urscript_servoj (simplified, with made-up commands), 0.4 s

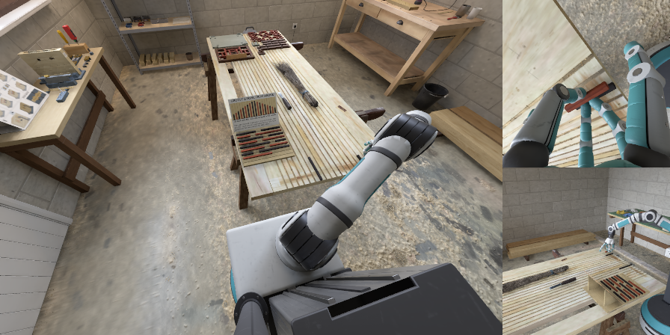R joints 63 58 63 5 55 -153, 388 -621 791, 9 -2 -100, 6 100 -2, 11, tips 0 -14 146, 89 -29 145, 8 10 146, -8 11 145, -90 -29 145. Torso joints 604. Base. Head -15 56. Camera 10 165 1539, 54 -14 -83, -26 -97 0
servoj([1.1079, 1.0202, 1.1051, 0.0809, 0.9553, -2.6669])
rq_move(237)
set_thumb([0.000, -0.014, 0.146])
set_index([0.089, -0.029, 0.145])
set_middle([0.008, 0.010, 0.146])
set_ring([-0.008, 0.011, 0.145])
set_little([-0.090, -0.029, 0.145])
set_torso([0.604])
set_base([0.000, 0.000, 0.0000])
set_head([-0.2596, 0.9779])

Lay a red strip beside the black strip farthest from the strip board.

servoj([1.1207, 1.0586, 1.0600, 0.0786, 0.9570, -2.7209])
rq_move(255)
set_thumb([0.000, -0.006, 0.141])
set_index([0.089, -0.029, 0.146])
set_middle([0.008, 0.003, 0.143])
set_ring([-0.009, 0.005, 0.143])
set_base([0.000, 0.000, 0.0002])
set_head([-0.2567, 0.9776])
